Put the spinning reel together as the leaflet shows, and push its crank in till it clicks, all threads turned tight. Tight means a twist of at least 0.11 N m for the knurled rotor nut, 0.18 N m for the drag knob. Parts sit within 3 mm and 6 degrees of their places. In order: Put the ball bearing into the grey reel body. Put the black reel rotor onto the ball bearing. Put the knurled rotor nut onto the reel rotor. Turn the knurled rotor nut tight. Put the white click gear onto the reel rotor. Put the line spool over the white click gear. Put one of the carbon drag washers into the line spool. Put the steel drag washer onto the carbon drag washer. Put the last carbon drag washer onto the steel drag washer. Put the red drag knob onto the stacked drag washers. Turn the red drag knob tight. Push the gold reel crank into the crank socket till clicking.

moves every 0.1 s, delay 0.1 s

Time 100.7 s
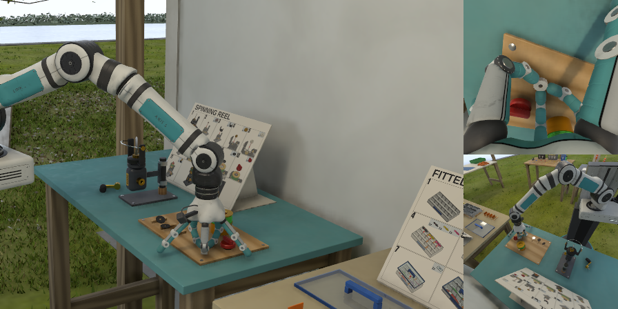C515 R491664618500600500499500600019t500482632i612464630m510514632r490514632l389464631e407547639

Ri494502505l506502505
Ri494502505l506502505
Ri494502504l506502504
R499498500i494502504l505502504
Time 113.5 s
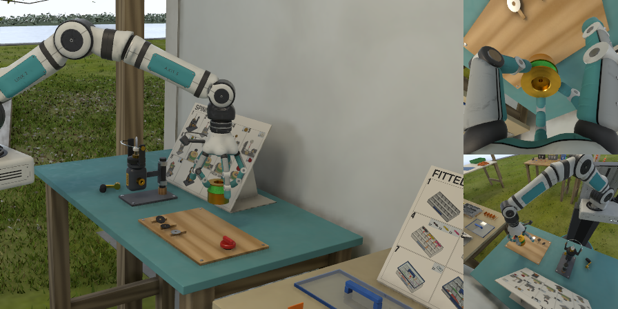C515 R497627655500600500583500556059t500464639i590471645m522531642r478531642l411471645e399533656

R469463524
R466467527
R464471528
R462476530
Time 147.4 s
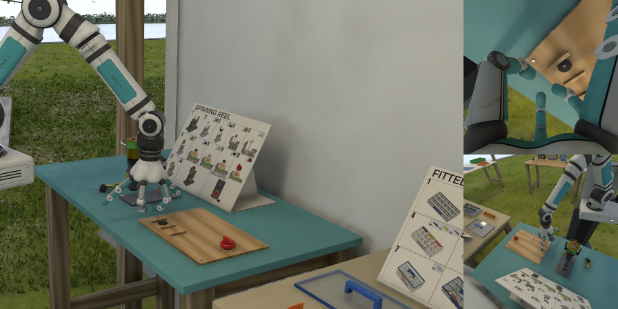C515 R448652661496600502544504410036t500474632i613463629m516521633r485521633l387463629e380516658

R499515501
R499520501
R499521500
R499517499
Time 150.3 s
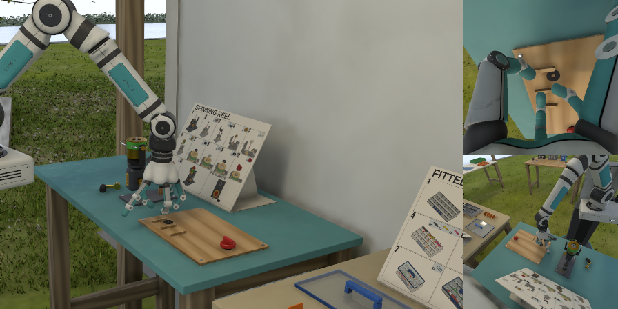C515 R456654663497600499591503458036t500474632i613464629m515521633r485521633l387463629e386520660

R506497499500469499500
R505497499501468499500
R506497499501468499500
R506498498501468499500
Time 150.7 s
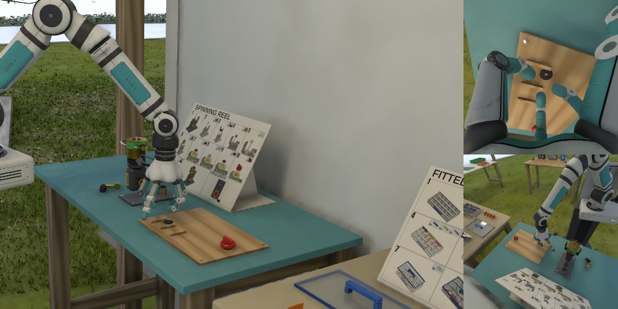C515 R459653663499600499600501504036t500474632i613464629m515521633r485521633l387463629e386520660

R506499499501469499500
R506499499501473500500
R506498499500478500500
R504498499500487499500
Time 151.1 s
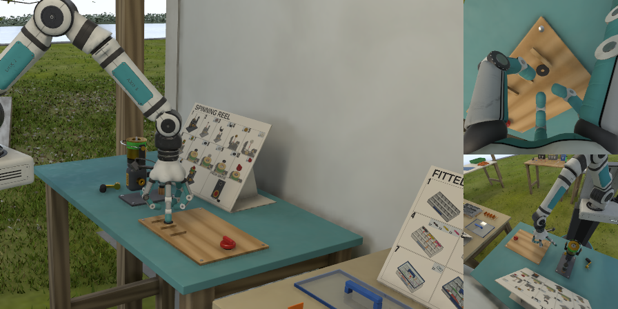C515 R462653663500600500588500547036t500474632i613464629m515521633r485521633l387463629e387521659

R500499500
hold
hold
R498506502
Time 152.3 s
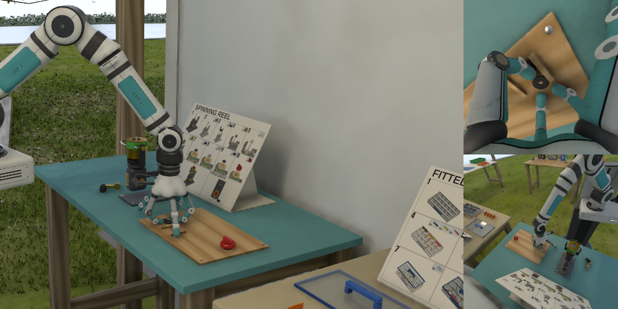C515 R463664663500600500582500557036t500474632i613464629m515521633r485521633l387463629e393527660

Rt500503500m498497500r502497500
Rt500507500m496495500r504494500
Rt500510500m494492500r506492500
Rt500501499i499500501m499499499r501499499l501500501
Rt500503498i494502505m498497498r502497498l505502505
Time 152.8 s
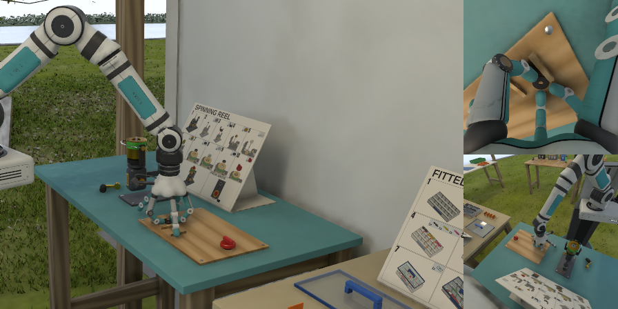C515 R463664663500600500582500557027t500479632i613464629m513518633r487518633l387463629e393527660

Rt500503498m498497498r502497498l506502505
Ri494502505l506502505
Ri494502505l506502505
R499500500i494502505l506502505
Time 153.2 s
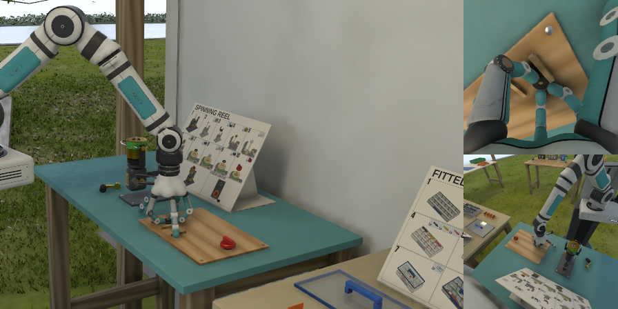C515 R463664663500600500582500557021t500481632i607465634m511515632r489515632l392465633e393527660

Ri494502504l506502505
Ri494502504l506502505
R499497500i494502504
R499492500i494502504l504501503
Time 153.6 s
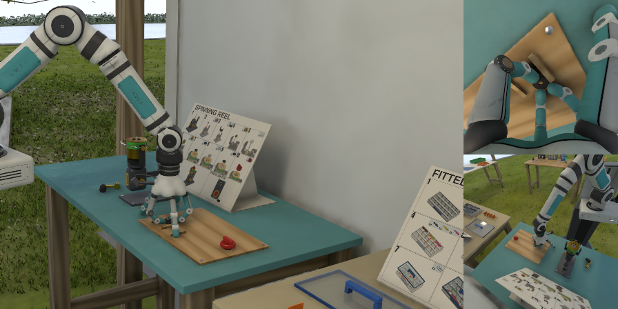C515 R463664663500600499583500557021t500481632i600468639m511515632r489515632l394465635e393527660

R499482500
R498470500
R497459502500494500500
R496451505500484500500
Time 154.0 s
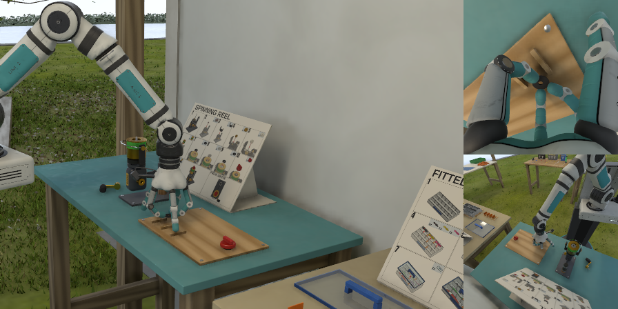C515 R463657664500600500582500557021t500481633i595469643m511515632r489515632l399467639e389523660

R493447509500477500500
R489447514500473500500
R485451520500472501500
R481455526500471501500
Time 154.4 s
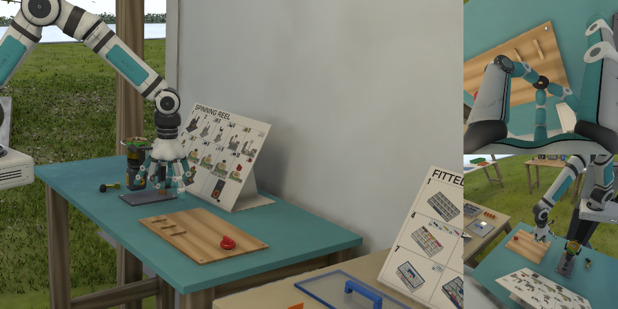C515 R460636668501600500562500579021t500481633i594469643m511515632r489515632l400467640e377514661

R478461531500471501500
R475467535500472500500
R472473539500472500500
R470478541500471501500
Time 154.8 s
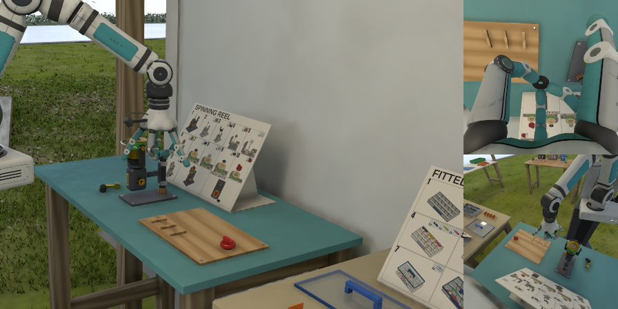C515 R452619681501600499524500597021t500481633i594469643m511515632r489515632l400467640e364508663

R470484542501471501500
R470489543501472501500
R472493540500475501500
R476495534500480501500
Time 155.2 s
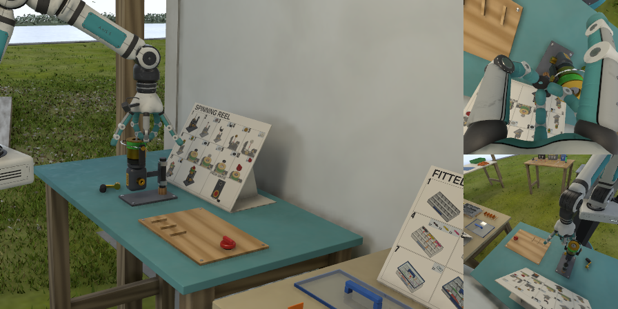C515 R442612697501600500486500599021t500481633i594469643m511515632r489515632l400467640e354505666

R481497525501487500500
R487499517501493500500
R493499509
hold
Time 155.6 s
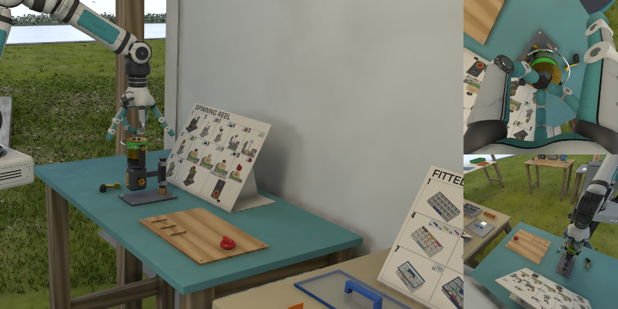C515 R432610712501600499461501592021t500481633i594469643m511515632r489515632l400467640e351505668

hold
hold
hold
R499500499
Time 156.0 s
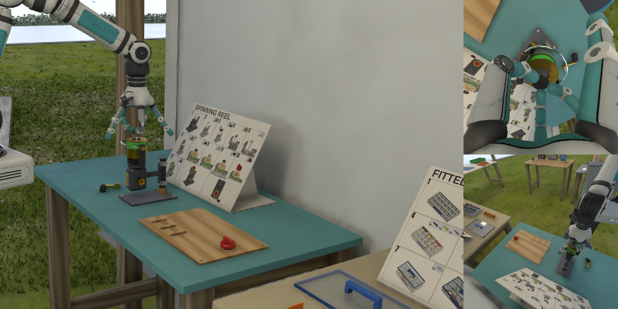C515 R432610713500600500460500592021t500481633i594469643m511515632r489515632l400467640e351505668

R500500498
hold
hold
hold
R499504500
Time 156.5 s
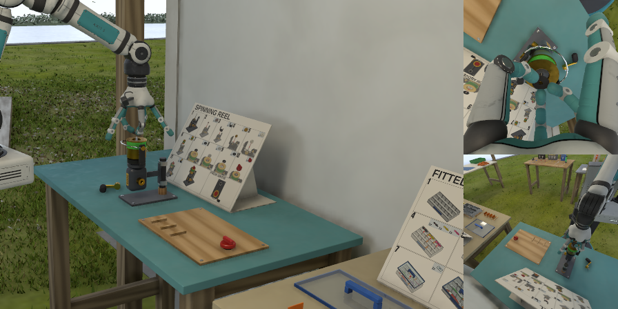C515 R432610713500600500460500592021t500481633i594469643m511515632r489515632l400467640e352505668

R499509500
R499511500
R499508500m498499499r501498499l499500499
R499504499t500501500m499500500r500499500l499500500
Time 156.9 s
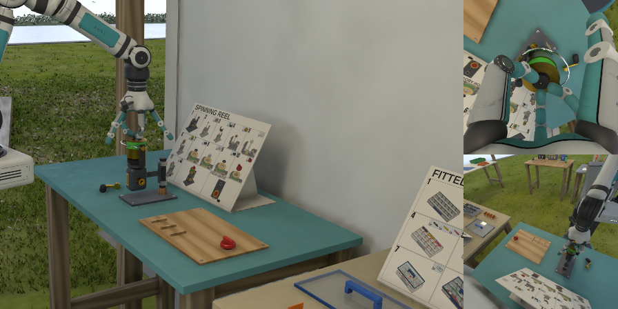C515 R432614713500600500461500592021t500481633i594469643m511515632r489515632l400467640e353505669

Rt500499500m501500500r500501500
R500500499m501500500r500501500
Rt500498500m501501500r499501500
Rt500496500i508497495m502503500r498503500l495498496
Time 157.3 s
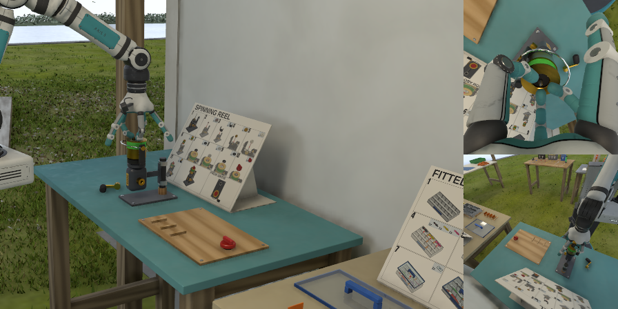C515 R432615713500600500461500592022t500481633i594469643m512515632r489516633l400467640e353505669

Ri512496492l491497493
Ri512496492l491497492
Ri509497493r499501500l493498494
Ri507498494m500501500l495499496
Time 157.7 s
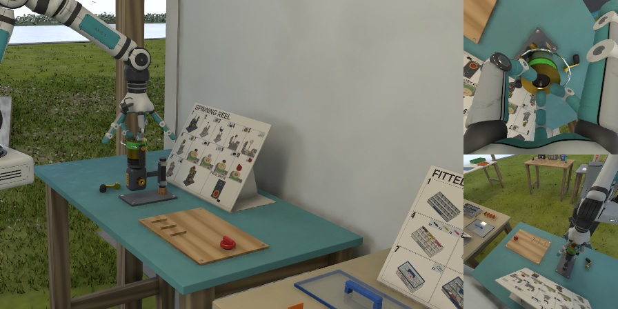C515 R432615713500600500461500592029t500477633i606466635m513518632r487518633l392465633e353505669

Ri504499496
Ri504499496l498499498
Ri504499496
R500498499i502499498
R500492498i502499498
R502487496t500498500i502499498m501502500r499501500
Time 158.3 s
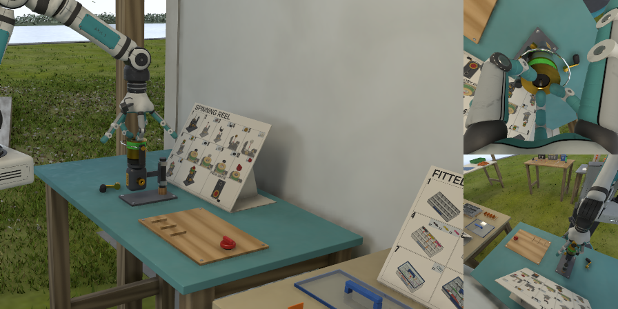C515 R432615713500600500461500592030t500477633i610465632m513518633r487519633l387463629e353505669

R510487487t500495500i504499496m503504500r497504500
R519491477t500492500m505507500r495507500
R528496467t500493501m505506501r495507501
R534499462500499500500
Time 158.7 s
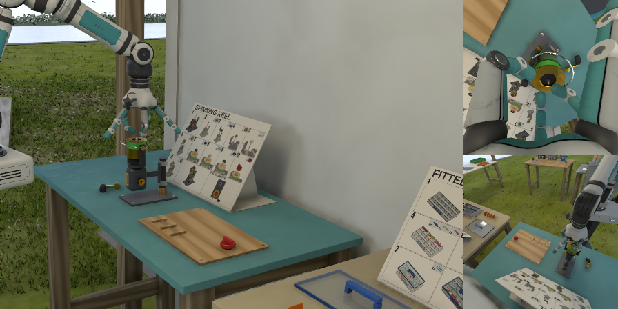C515 R436610708500600500460500592038t500472633i610465632m516522632r484522633l387463629e353505667

R537500459
R537501458t500499500
R536502458
R536502458500499500500
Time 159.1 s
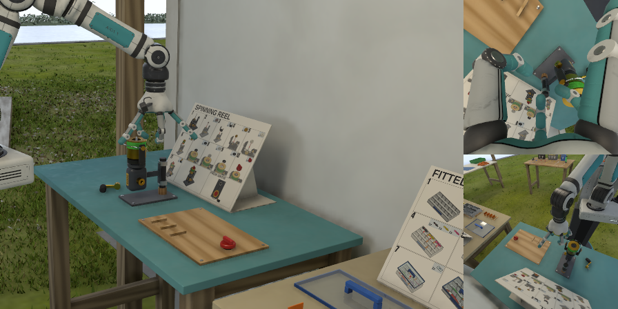C515 R448610693500600500460500591048t500468634i610465632m519526633r481526633l387463629e361507665

R536503458
R536505459499499499500
R535506459499499499500
R535506459
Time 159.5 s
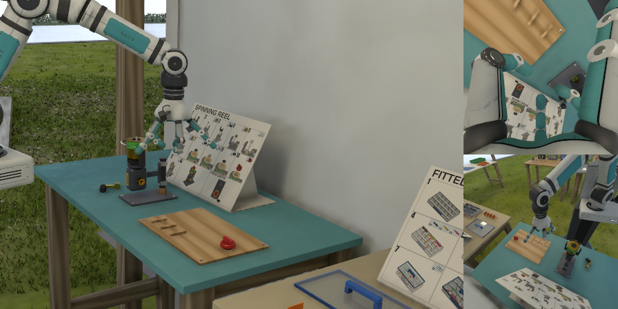C515 R465612673499600500458499591049t500468633i610465632m519526633r481526633l387463629e372511661

R536508459
R535510460500499499500
R534513460
R534514461
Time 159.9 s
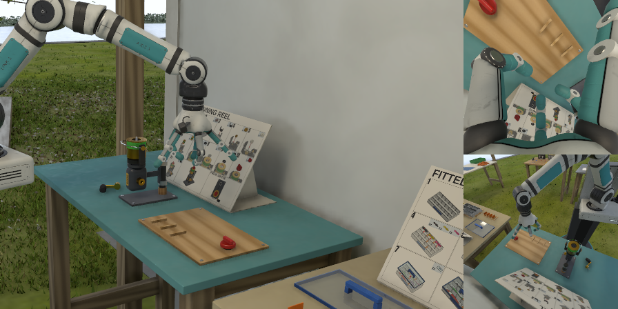C515 R480616655499600500457499590049t500468633i610465632m519526633r481526633l387463629e384519656

R533518461
R532521462499499499500
R531526465
R528530468500499499500
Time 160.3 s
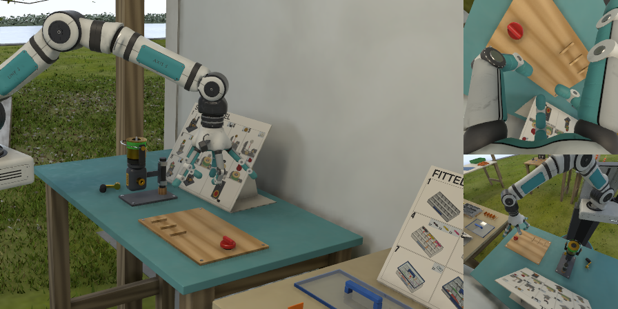C515 R494624637499600500456500590049t500468633i610465632m519526633r481526633l387463629e397531649

R524536472
R519540477
R513539485
R507534492499499499500
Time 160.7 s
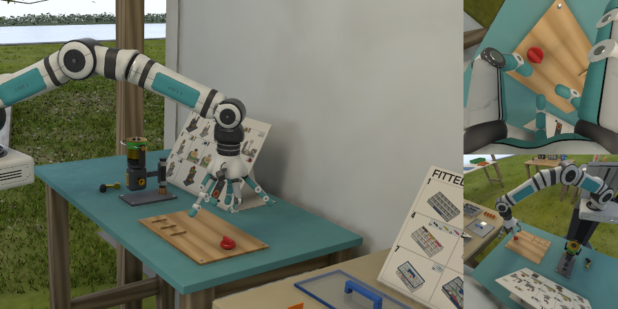C515 R503637626499600501455499590049t500468633i610465632m519526633r481526633l387463629e408548642

R502524497
R499515499
R499506500
hold
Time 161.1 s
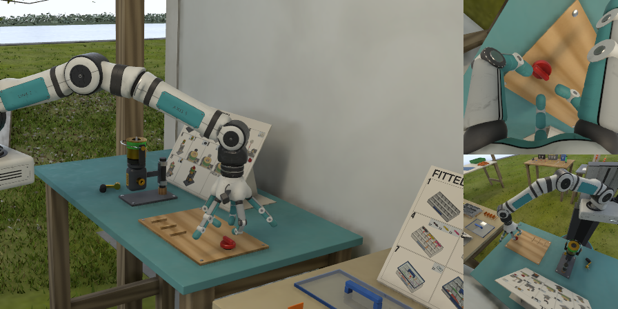C515 R506651622500600500455500589049t500468633i610465632m519526633r481526633l387463629e412555641

hold
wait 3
R498498500
R498498501
hold
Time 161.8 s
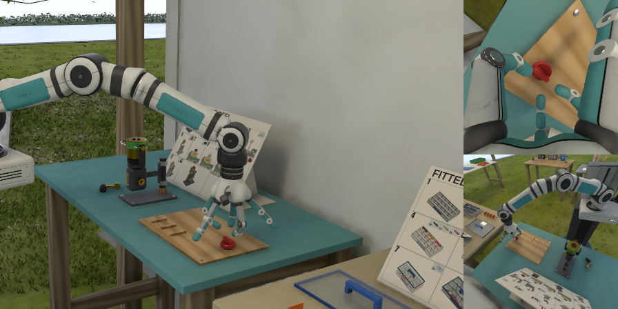C515 R506651622500600500455500589049t500468633i610465632m519526633r481526633l387463629e412555641

hold
hold
R498507500
R498515501
R498522501
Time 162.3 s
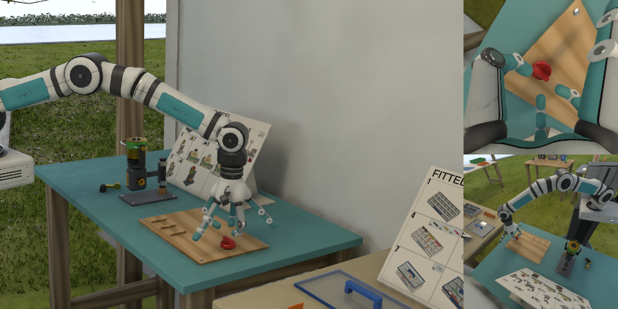C515 R506652623500600500455500589049t500468633i610465632m519526633r481526633l387463629e412556641

R498522500
R498518499
R499510499
R499504500
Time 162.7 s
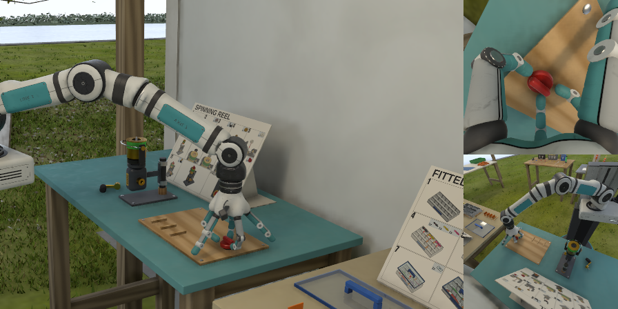C515 R506661623500600500455500589049t500468633i610465632m519526633r481526633l387463629e413560641

hold
hold
R499498500t500502499m499499499r501499499
Rt500505499m497497499r503496499
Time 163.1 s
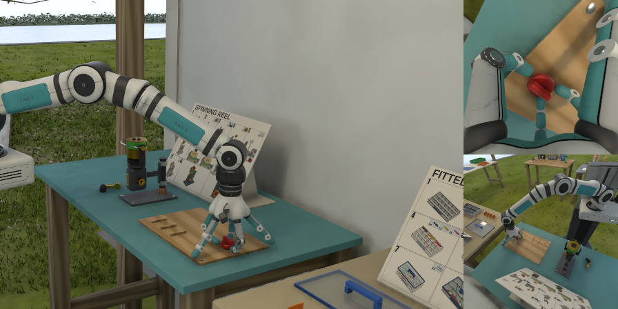C515 R506663623500600500455500589049t500468633i610465632m519526633r481526633l387463629e414561641

hold
Rm497496500r503496500
Rm497496500r503496500
hold
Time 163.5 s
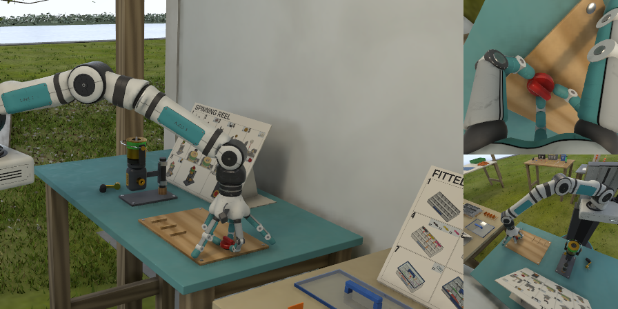C515 R506663623500600500455500589040t500472633i610465632m516522633r484523633l387463629e414561641

Rt500504499i503499497m500499499r501499499l501501501
Rt500507498i500499500m499499498r501498498l505502505
Rt500507497i496501503l506502505
Ri494502505m498497498r502497498l506502505
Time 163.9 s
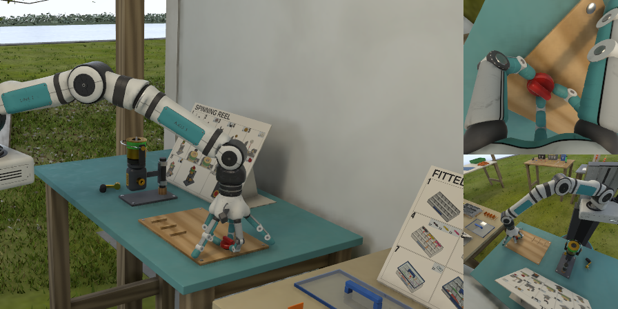C515 R506663623500600500455500589038t500474633i609465633m516522633r484522633l389464631e414561641

Rt500504498i493502505l506502505
Ri494502505m498496498r502496497l506502505
Ri494502504l506502504
R499498500i494502504r502496498l506502504
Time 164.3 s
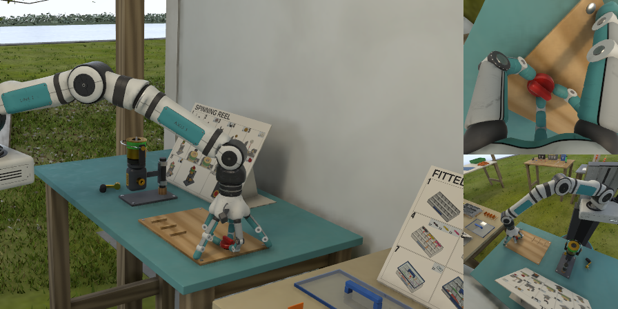C515 R506663623500600500455500589037t500474633i603467638m516522632r484522632l397467637e414561641

R499493500i496501503l506502504
R498486500i495502503l507502504
R497474501
R495463503i499500500l504501502
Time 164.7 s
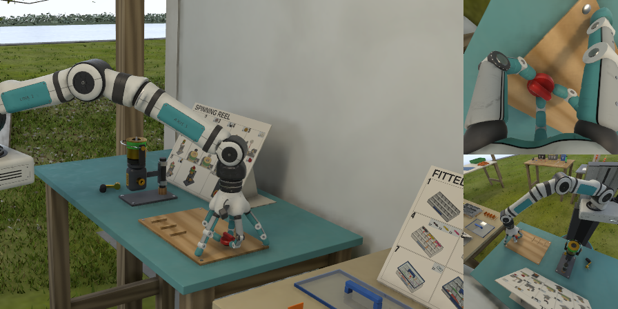C515 R506660623500600499455500589037t500474633i598468641m516522632r484522632l403468641e413559641

R491453509i498501501l504501502
R486450514i496501502m497497498l504502502
R480451521
R476455526
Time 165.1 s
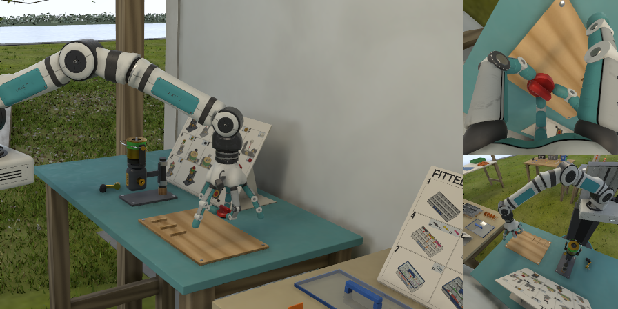C515 R503643626500600499455501589037t500474633i595469643m516522632r484522632l408470644e408547643

R472461531i497501501m498497498r502497498l502500501
R468466533
R466471536
R465475538i499501501
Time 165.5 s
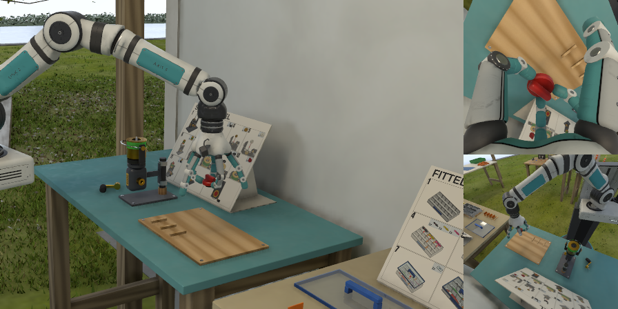C515 R491625641501600499455501589037t500474633i590471645m515522632r484522632l411471645e396530650

R463479539
R462481539
R462484540
R462486541
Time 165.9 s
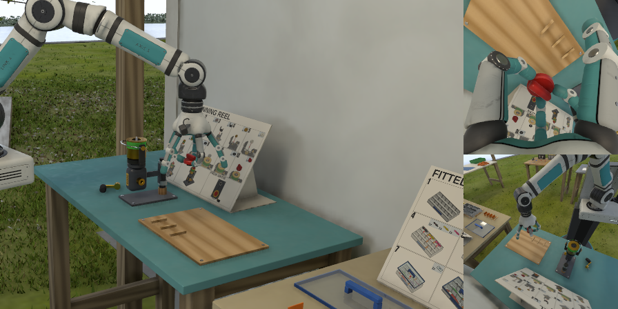C515 R476616659501600499455501589037t500474633i590471645m515522632r484522632l411471645e383518657

R462489541
R462490541
R462492541
R462493541
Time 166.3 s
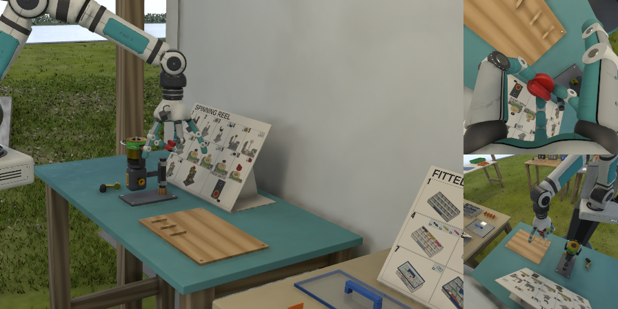C515 R461612677501600499455501589037t500474633i590471645m515522632r484522632l411471645e370510662

R461494541
R461495541
R462496540
R463497539
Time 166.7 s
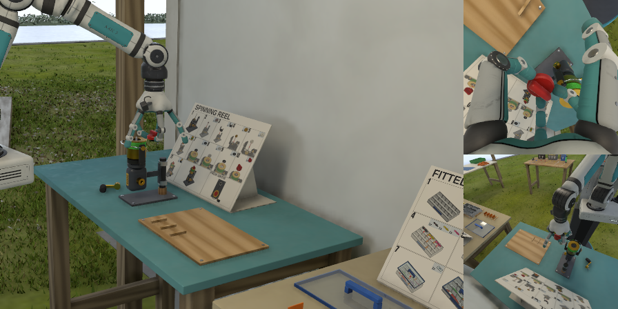C515 R446610696501600499455501589037t500474633i590471645m515522632r484522632l411471645e359506666

R468498535
R474498529
R481499519
R488499511
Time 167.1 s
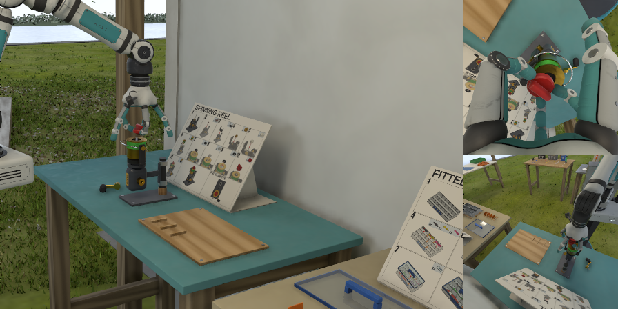C515 R435609710500600499455501589037t500474633i590471645m515522632r484522632l411471645e352505667

R495499505
hold
hold
Rt500505497m498497499r503498499
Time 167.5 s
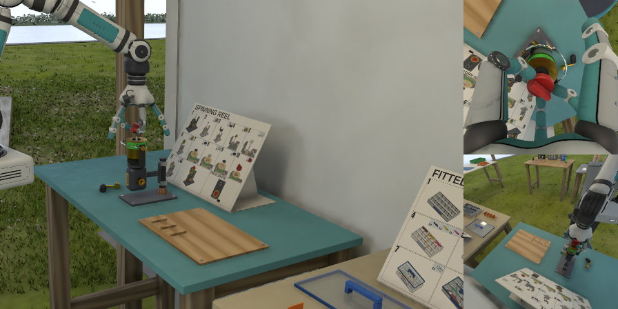C515 R432609713500600499455501589037t500474633i590471645m515522632r484522632l411471645e351505668

hold
hold
R500500498
hold
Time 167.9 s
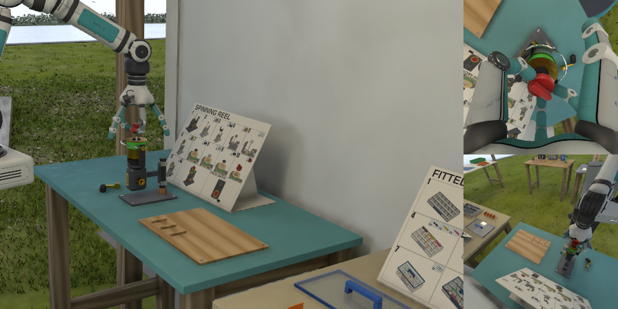C515 R432609713500600500455500589038t500475632i590471645m516523633r485523633l411471645e351505668

hold
hold
R499503499
R499507499
R499509499m497496498r502496498
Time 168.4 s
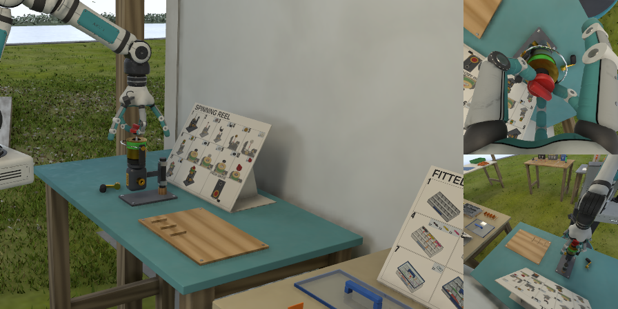C515 R432611713500600500455500589038t500475632i590471645m516523633r485523633l411471645e351505668

R500509499
R500507499
R500505499
hold
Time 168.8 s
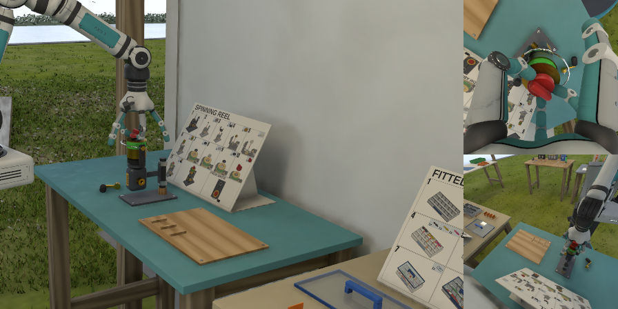C515 R432614713500600500455500589037t500475632i590471645m516523633r485523633l411471645e353505669

hold
hold
R500500499500503500500
R500500499500507500500
R500500499500518500500
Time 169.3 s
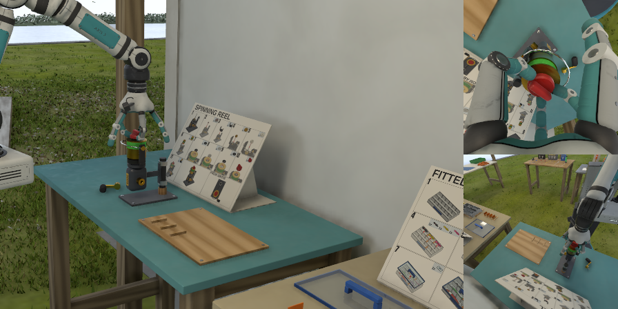C515 R432615713500600500456500590037t500475632i590471645m516522633r485523633l411471645e353505669

R500500499500529500500
R500500499500539499500
R500500499500546499500
R500499499500550500500
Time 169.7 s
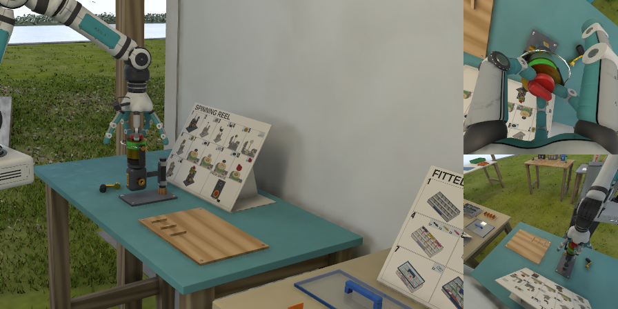C515 R432615713500600500494500600037t500475632i590471645m516522633r485523633l411471645e353505669

R500500499500551500500
R500500499500551500500
R500499499501551500500
R500500499501551500500
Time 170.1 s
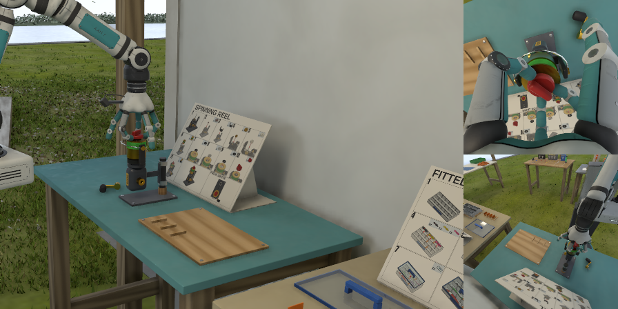C515 R432615713500600500563500578037t500475632i590471645m516522633r485523633l411471645e353505669

R500500499500549500500
R500500499500543500500
R500500499500535500500t500503498m497498498r500497499
R500499499500523500500t500501500m499499500r500499500
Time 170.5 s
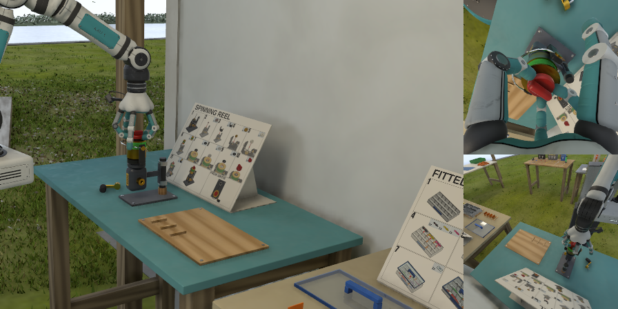C515 R432615713500600500598500519037t500475632i590471645m516522633r485523633l411471645e353505669

R500499499500511500500t500499500m501500500r500501500
R500496498500498500500m501501500r500501500
R500493499500487500500
R500491499500482500500t500499500m500501500r499501500
